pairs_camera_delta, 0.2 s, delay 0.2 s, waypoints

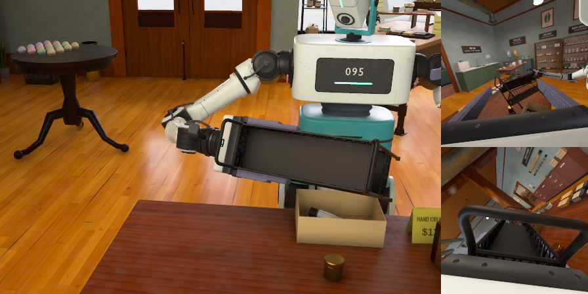R 143 16 1042, 84 14 -53, -20 98 -6, 100. L 527 -146 1091, -93 19 -30, -36 -35 87, 128. Camera 635, 0 -93 -36

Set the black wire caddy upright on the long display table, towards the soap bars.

R: position x=-17 y=+7 z=-61 rotation rx=-12.5 ry=+1.5 rz=+9.7 grip=-10 | L: position x=+0 y=+0 z=+0 rotation rx=+0.0 ry=+0.0 rz=+0.1
